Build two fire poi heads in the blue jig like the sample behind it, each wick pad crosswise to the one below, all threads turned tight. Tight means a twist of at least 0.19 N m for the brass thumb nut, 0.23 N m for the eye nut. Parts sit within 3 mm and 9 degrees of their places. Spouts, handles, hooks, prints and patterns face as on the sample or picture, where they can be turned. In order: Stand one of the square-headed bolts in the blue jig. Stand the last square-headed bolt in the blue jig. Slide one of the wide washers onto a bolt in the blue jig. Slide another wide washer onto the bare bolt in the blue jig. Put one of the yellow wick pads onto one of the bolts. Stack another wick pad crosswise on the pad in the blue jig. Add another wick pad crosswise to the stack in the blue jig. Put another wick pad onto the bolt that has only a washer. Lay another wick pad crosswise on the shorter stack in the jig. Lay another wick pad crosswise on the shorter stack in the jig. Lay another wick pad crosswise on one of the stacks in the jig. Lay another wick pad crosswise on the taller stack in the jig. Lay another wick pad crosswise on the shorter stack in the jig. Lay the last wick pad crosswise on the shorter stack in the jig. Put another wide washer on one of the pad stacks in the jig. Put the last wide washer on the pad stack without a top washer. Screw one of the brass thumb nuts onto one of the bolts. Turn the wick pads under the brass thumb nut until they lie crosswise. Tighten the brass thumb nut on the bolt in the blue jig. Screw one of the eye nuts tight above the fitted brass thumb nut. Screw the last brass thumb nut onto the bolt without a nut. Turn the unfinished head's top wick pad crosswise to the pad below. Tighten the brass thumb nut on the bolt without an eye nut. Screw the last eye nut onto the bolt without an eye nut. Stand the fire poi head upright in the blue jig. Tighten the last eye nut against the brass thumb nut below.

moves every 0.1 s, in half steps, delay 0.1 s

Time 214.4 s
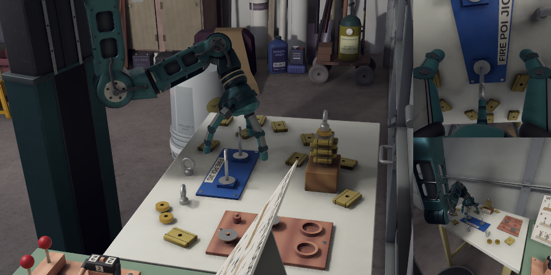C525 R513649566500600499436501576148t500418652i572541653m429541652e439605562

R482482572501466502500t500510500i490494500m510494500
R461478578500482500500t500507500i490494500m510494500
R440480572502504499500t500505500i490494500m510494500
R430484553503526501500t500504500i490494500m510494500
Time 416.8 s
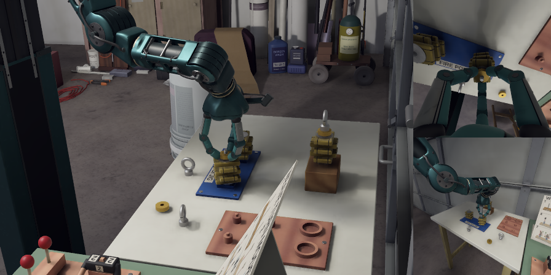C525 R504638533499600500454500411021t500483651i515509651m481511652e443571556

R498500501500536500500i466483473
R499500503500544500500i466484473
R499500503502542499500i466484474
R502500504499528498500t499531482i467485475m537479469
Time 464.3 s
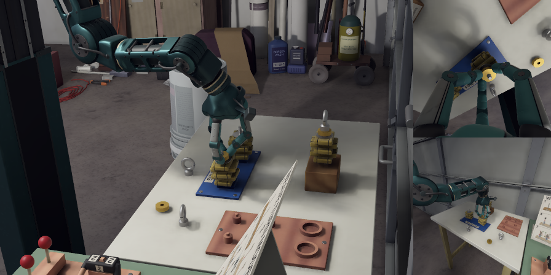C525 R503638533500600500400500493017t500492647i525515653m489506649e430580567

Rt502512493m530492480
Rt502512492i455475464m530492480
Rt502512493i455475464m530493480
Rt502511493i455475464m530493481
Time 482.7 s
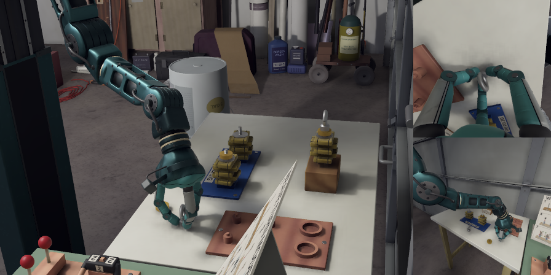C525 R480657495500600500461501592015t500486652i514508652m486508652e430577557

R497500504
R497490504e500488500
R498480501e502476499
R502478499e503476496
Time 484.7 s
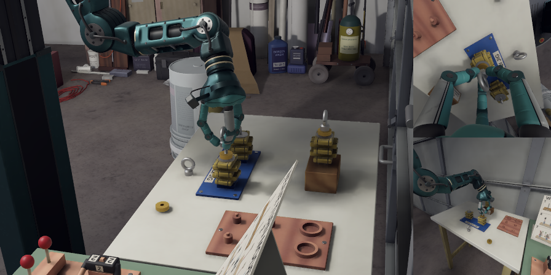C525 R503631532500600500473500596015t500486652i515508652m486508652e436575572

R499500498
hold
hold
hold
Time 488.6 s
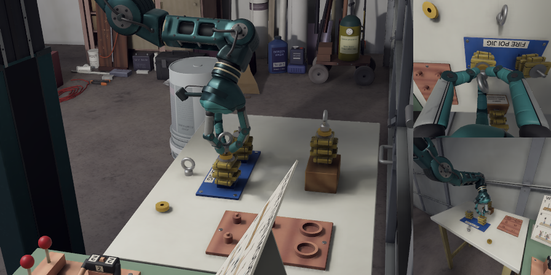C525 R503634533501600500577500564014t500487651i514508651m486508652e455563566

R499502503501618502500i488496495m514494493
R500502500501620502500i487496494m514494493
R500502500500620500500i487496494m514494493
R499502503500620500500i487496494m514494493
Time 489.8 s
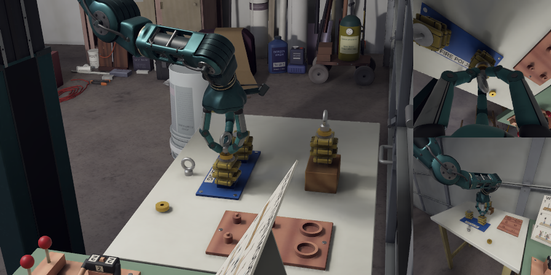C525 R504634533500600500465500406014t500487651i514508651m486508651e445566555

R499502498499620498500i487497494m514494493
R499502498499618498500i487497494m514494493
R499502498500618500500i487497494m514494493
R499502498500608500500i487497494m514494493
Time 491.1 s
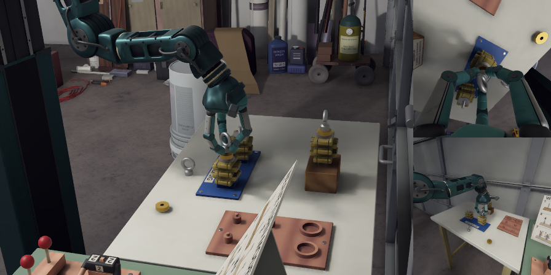C525 R504634533500600500406501534014t500487652i514508651m486508651e429577570

R496502502501488502500t500498500i501501500m499501500
R498502501500466500500i502501500m498501500
R500500500500432500500t500497500i502501500m498501500
R500500500501404502500t500493500i504502500m496502500
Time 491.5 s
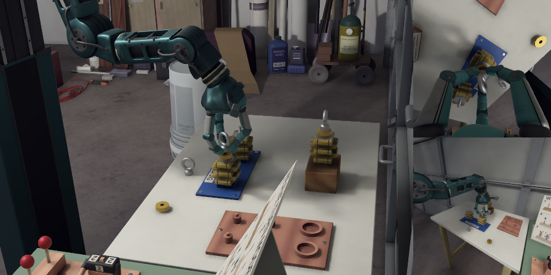C525 R503635533500600500403500522019t500484652i516509652m484509652e429577570

R501498497500392500500
R501500497502388499500
R502500499502388499500i501501501
R502498499500388500500
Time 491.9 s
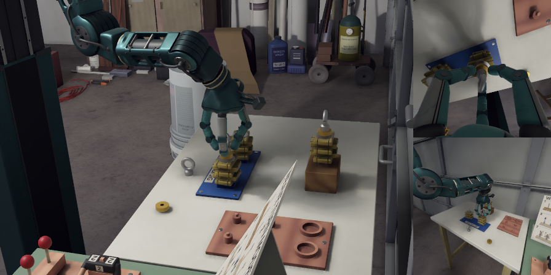C525 R503635533499600500413499450028t500478652i519511652m480511652e434574563

R502498499500388500500m500500501
R502500499500388500500
R502500499500388500500
R500498500501388502500
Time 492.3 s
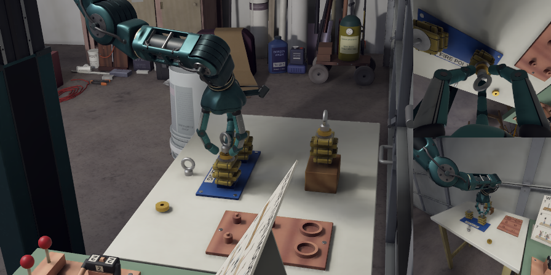C525 R503635533500600499477499403029t500477652i520511653m480512653e446565554

R501498502501388502500
R501500502500388500500
R501500502500390500500
R499498503498390501500
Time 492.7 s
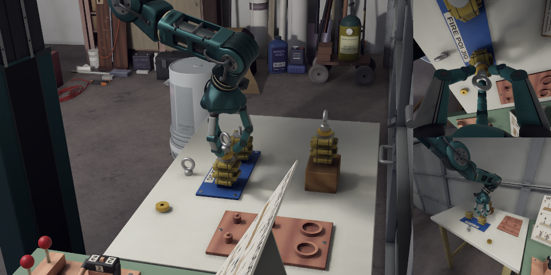C525 R503635533501600499556499417029t500477652i520511653m480512653e460552550

R499498503498388501500
R499500503499388503500
R498500501499388503500
R500500500501388502500
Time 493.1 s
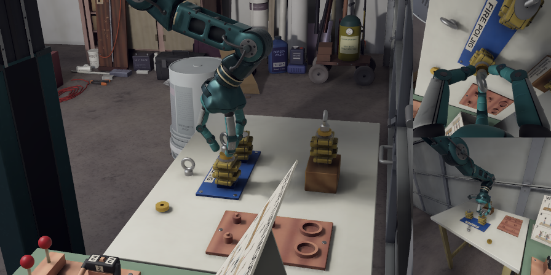C525 R503635533501600499599499483029t500477652i520511653m480512653e466549555

R498502501501388502500
R498500501498388501500
R498500501498390501500
R498500501500390500500
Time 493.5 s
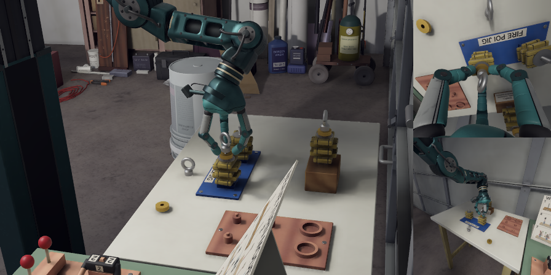C525 R503635533500600500579500561029t500477652i520511653m480512653e457561565

R498502501500388500500
R498502501498394501500
R498500501498412501500
R498500501500438500500
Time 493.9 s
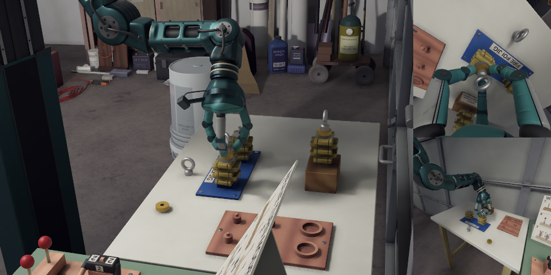C525 R503635533500600500512500599029t500477652i520511653m480511653e443571571

R499500498500468500500
hold
hold
hold
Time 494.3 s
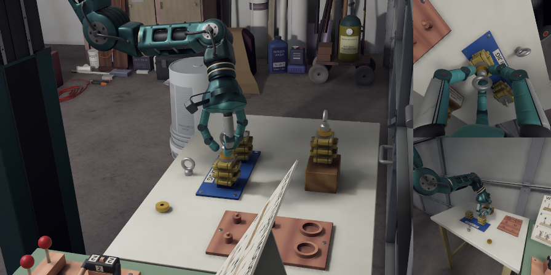C525 R503634533499600499483501598029t500477652i520511653m480511653e438574572

hold
hold
R499500503
hold
hold
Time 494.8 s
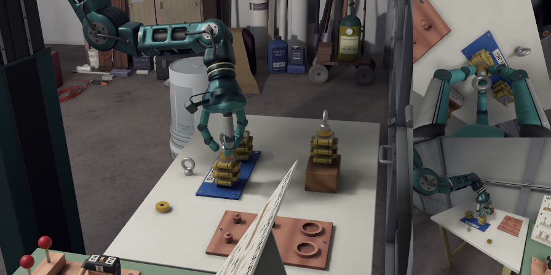C525 R503635533499600499483500599029t500477652i520511653m480511653e438574572

hold
Rt500503501i496498500m505497500
Rt500504501i495497500
Rt500504501m505497500
Rt500506500i495497500m505497500
Rt500506500i495497500m505497500
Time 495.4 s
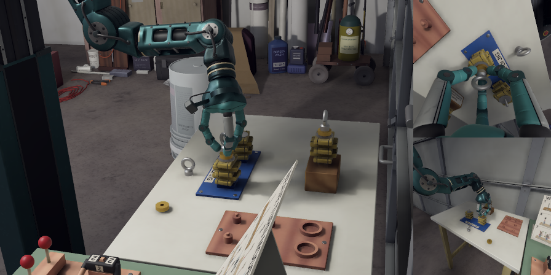C525 R503635533499600499483500599020t500481653i516509653m484509653e438574572

Rt500502499m501499499
Rt500504498i497498498m505497497
Rt500508496i492495495m510494494
Rt500510496i490494494m512493494
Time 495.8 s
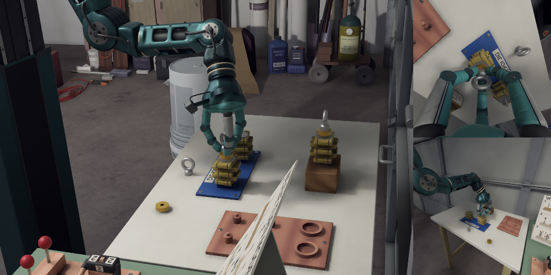C525 R503635533499600500483500599015t500483653i513508653m486508653e438574572

hold
R500500500502510499500
R500500500501536497500
R499500498502566499500
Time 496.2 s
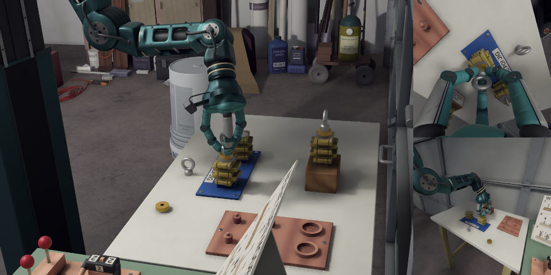C525 R503635533500600500494500600014t500484653i513507653m487508653e439573572

R502500499502594499500
R502500499501610502500
R502500499501616502500
R499500498500618500500
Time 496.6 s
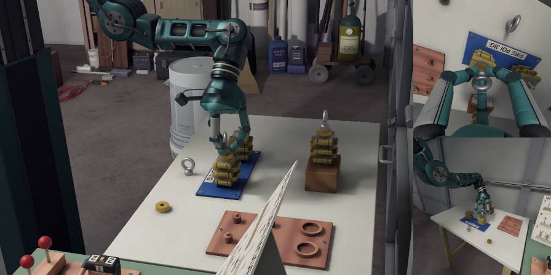C525 R503635533501600501555499583014t500484653i513507653m487508653e449568569

R500500500500618500500
R500500500500618500500
R499500498503618501500
R499500498503618501500
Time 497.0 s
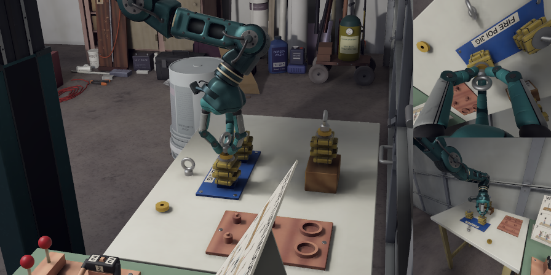C525 R503635533502600500599499512014t500484653i513507652m487508653e462556561

R499500498502618499500
R497500499500618500500
R498500501503618501500t500510495i488493493m512492493
R498500501503616501500t500512494i487492492m514492492
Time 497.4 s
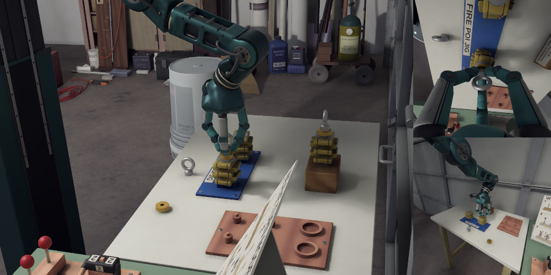C525 R503635533501600499574499433014t500484653i513507652m487508653e464548551

R500500500502616499500m514491492
R500500500502618499500
R498500501502618499500t500511495i488493493m513492493
R498500501502618499500t500512494i487492492m514491492
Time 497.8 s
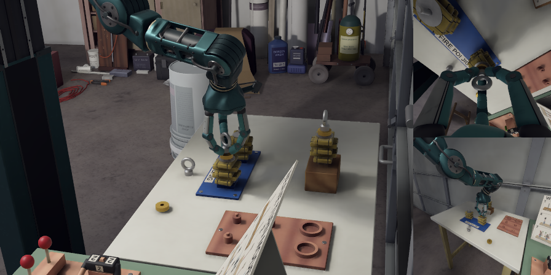C525 R503635533501600500498500400014t500484653i513507652m487508653e452560551

R498500501500618500500t500509496i490494495m511493495
R498500501500618500500i490494494m511493494
R499500503502618499500m511493494
R499500503502616499500
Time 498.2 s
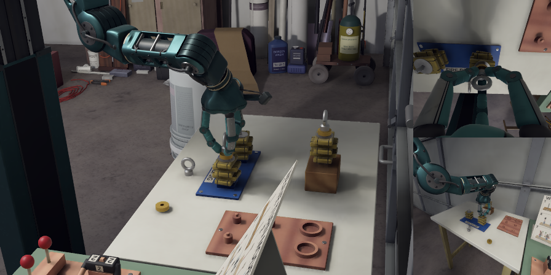C525 R503635533500600500423500436014t500484653i513507652m487508653e438571559

R500500500500614500500t500510495i488493493m512492493
R500500500500608500500t500512494i486492492m514491492
R501500502500592500500
R501500502499568498500
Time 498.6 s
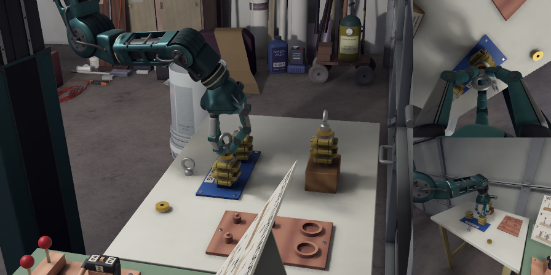C525 R503635533500600501402500518014t500484653i513507652m487508653e429577569

R503500501499538498500
Rt500510495i488493493m512492493
Rt500508496i490494495m510494495
hold
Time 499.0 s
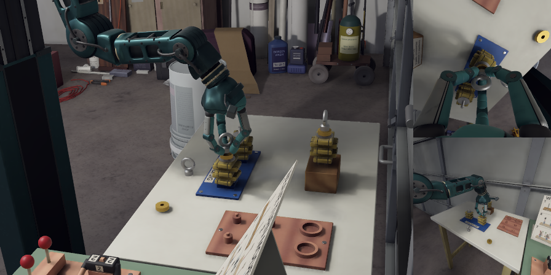C525 R503635533501600500406501534014t500484653i513507652m487508653e428577571

Rt500506498i494496497m507496497
R500500500501498502500t500502499i498499499m502499499
R500500500501494502500t500499500i501500500m499500500
R500500500500488500500i501501500m499501500
R498500501500474500500t500498500i501501500m499501500
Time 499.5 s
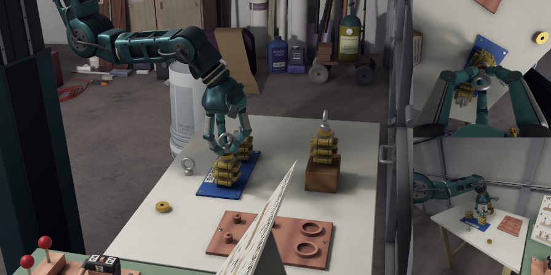C525 R503635533500600501405500531017t500483653i514508653m486508653e429577570

R498500501500440500500t500498500i502501500m498501500
R500500500500408500500t500494499i505503499m494503499
R501500497500392500500i505503499
R501500497499388498500t500497500i504502500
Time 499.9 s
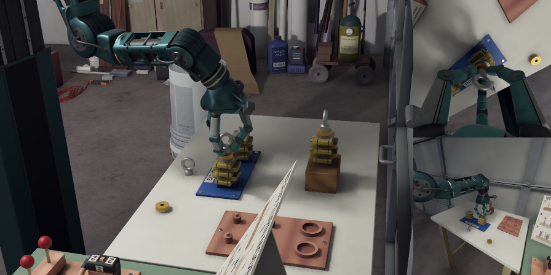C525 R503635533500600500402500483025t500478652i517510652m482510653e430576567

R501500497499386498500m499501500
R502500499500386500500
R502500499500388500500
R502500499500388500500
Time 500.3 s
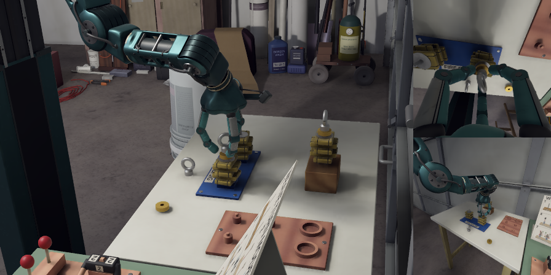C525 R503635533500600500446500416030t500477653i520512652m480512652e439570558

R500498500500386500500
R500498500500386500500
R501500502500388500500
R501500502500388500500
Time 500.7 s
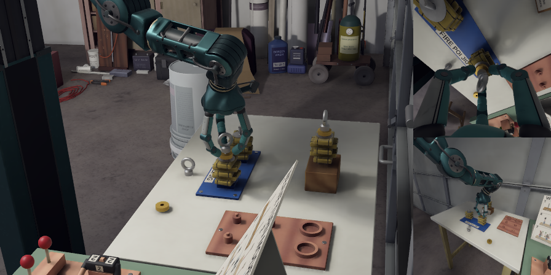C525 R503635533501600500525500403030t500477653i520512652m480512652e453559551

R501498502500388500500
R501498502498386501500
R501500502498386501500
R499500503498386501500
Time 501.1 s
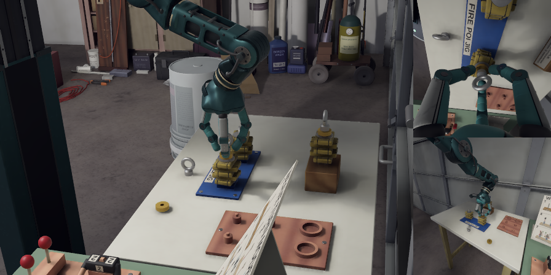C525 R503635533501600500588499453030t500477653i520512652m480512652e466546551

R498500501500388500500
R496500502498388501500
R498500501498388501500
R498502501498388501500
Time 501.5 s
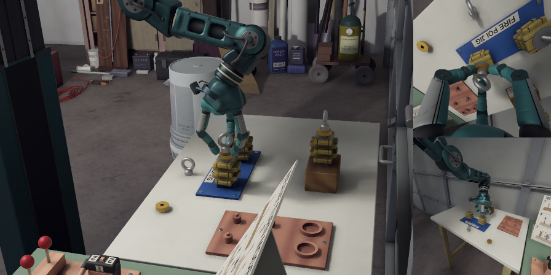C525 R503635533501600500594499533030t500477653i520512652m480512652e462555560

R498502501498388501500
R498500501500388500500
R498500501500386500500
R498500501499390498500
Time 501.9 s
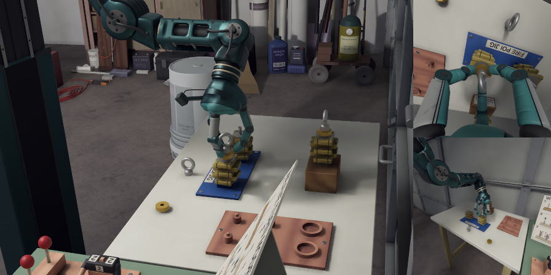C525 R503635533500600501540499592030t500477653i520512652m480512652e450567568

R498500501497408499500
R499500498497432499500
R500502500500462500500
hold
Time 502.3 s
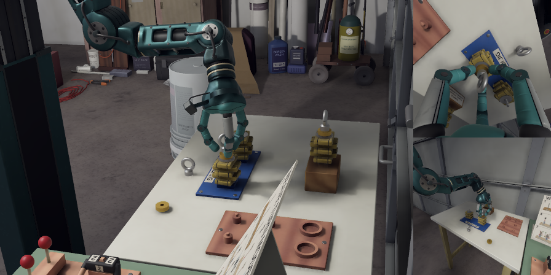C525 R503635533500600500481500598030t500477653i520512652m480512652e438574572

R500500500500498500500
R500500500
hold
Rt500504500i497498500m503498500
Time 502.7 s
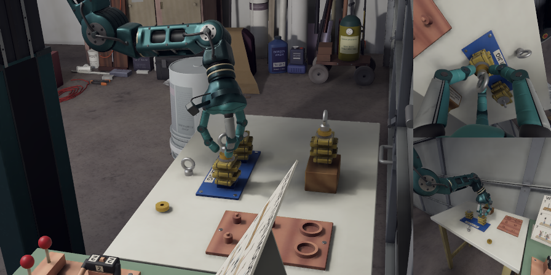C525 R503635533500600500478500598030t500477653i520512652m480512652e437574572

Rt500506500i496498500m504498500
Ri496498500m504498500
Rt500506500i496498500m504498500
Rt500506500i496498500m504498500
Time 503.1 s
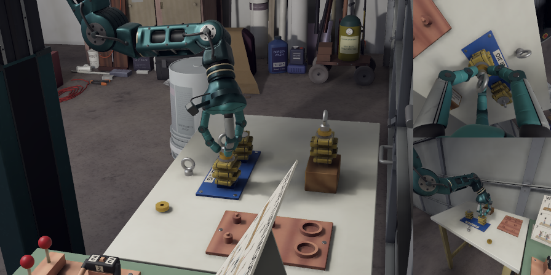C525 R503635533500600500478500598021t500482653i517510652m484509652e437574572

Rt500501500i496497500m504497500
Ri498499500m501500500
Rt500506497i495497497m506497497
Rt500511495i490494494m510494494
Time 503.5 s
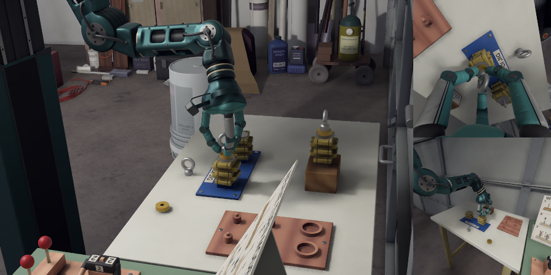C525 R503635533500600500478500598017t500484653i515508653m485509653e437574572

Rt500514494i487492492m514492492
R500500500500506500500t500512494
R498500501500532500500t500511495
R499500503500562500500
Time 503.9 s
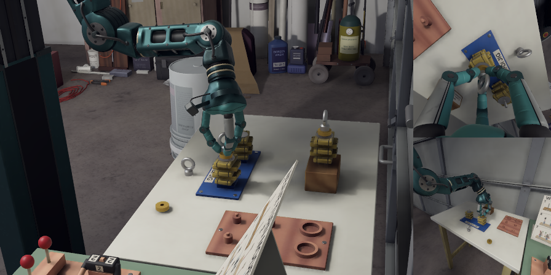C525 R503635533500600500482500598014t500486652i514508652m486508652e437574572

R501500502500590500500m514492492
R501500502503608501500
R502500499503618501500
R502500499501620502500
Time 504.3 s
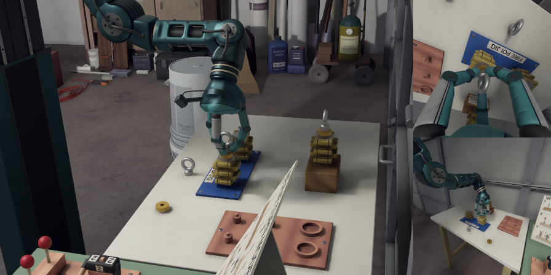C525 R503635533501600501548499588014t500486652i513508652m486508652e447569570

R499500498500620500500
R500500500500618500500
R499500498500618500500
R499500498503618501500
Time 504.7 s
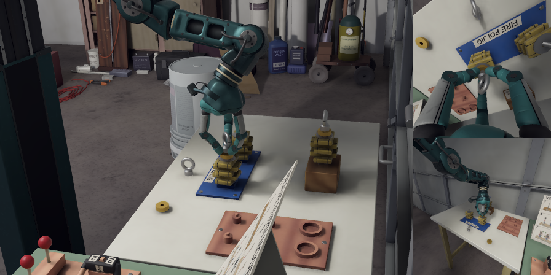C525 R503635533501600500598499520014t500486652i513508652m486508652e461557561

R499500498503618501500
R500500500503618501500
R500500500502620499500
R498500501502620499500
